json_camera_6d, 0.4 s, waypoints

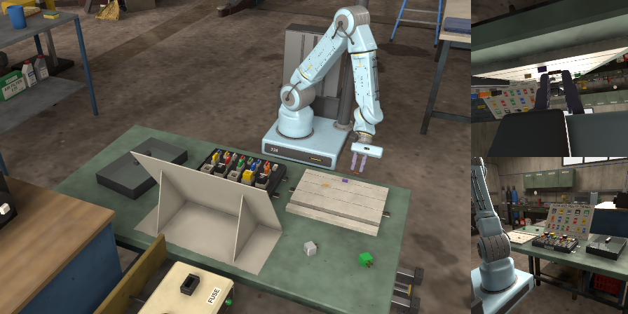R 417 36 1543, -27 96 -8, 91 23 -34, 18. Base. Camera 941, -1 -83 -56
{"arm": {"position": [0.417, 0.036, 1.543], "rotation": [0.307, 0.166, 0.937, 0.911, 0.233, -0.340], "gripper": 0.018}, "base": [0.000, 0.000, 0.000]}

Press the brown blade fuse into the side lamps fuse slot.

{"arm": {"position": [0.363, 0.017, 1.536], "rotation": [0.635, -0.018, 0.772, 0.715, 0.394, -0.578], "gripper": 0.000}, "base": [0.000, 0.000, 0.000]}
